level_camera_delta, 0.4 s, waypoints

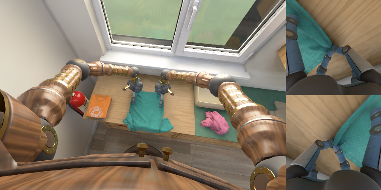R 168 1036 566, 0 100 0, -99 0 12, 0, tips 0 -11 180, 134 0 167, 1 8 179, -131 0 169. L -67 1036 593, 0 100 0, -99 0 13, 0, tips 0 9 180, 130 0 169, 0 -10 179, -130 0 169. Base. Camera 1896, 0 88 47, 100 0 0

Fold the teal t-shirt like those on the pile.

R500499499500500500501t500530479i488500507m499462470r502500501 L500499500500500500500t500470479i488500507m500538469r513500507 B500500500
